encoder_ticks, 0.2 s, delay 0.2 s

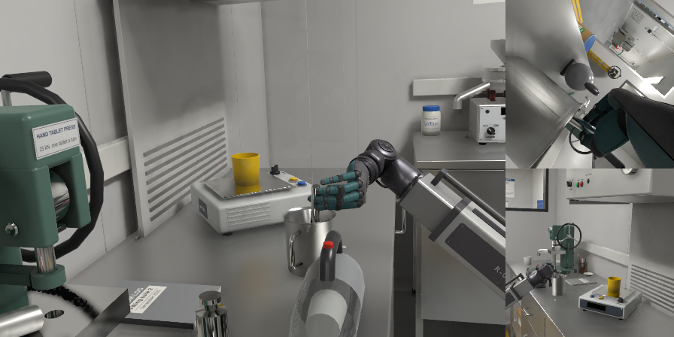R joints 66 126 74 84 -95 -148, 449 -347 1008, 97 -22 -7, 21 97 -14, 13, tips 15 33 122, 22 61 122, 4 61 123, -13 62 119, -28 58 108. Torso joints 226. Camera 1062 493 1315, -48 -85 -22, -86 50 -6
2797,3480,74,3000,969,360,13,15,33,122,22,61,122,4,61,123,-13,62,119,-28,58,108,226

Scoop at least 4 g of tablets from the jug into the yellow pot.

2765,3511,42,2895,1091,417,0,20,54,114,21,52,120,5,55,121,-12,57,118,-28,59,108,226
